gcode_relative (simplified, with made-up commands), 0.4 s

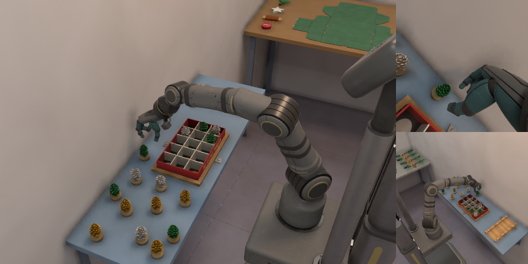R 568 25 86, 0 -1 -100, 100 7 0, 22, tips 13 15 105, 12 63 105, 5 37 62. Base. Camera 13 876 966, 31 -69 -65, -91 -41 0

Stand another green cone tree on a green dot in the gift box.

G91 G1 X5.9 Y7.7 Z-7.4 A0.2 B0.5 C7.5 S22.7
